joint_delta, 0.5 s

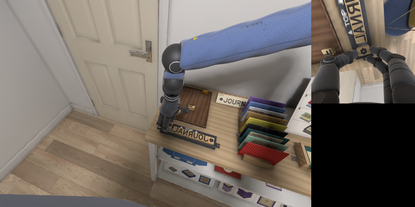R joints 105 3 -110 116 -67 5 33, 539 157 65, 0 1 -100, -98 20 0, 27, tips 0 -25 176, 15 27 178, -15 21 177. Torso joints 669. Base. Camera 129 32 665, 61 29 -73, 43 -90 0

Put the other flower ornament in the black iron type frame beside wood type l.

R487500493494502487513485t500503499i500493499m500500500 B500500500
